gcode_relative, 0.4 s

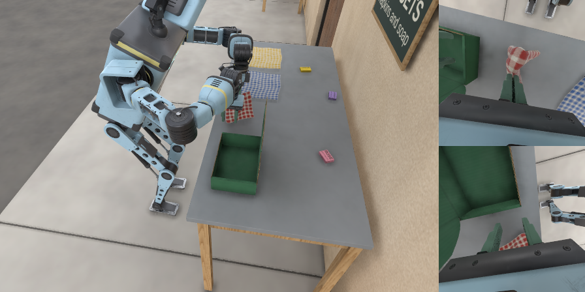R 454 -180 144, 0 1 -100, -100 1 0, 44. L 475 -21 156, 0 -22 -98, 0 98 -22, 2. Base. Camera 569 -1158 973, -11 69 -71, 99 16 0

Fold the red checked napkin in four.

T2 G91 G1 X0.5 Y-0.5 Z-6.0 A-10.1 B0.0 C0.0 S1.6
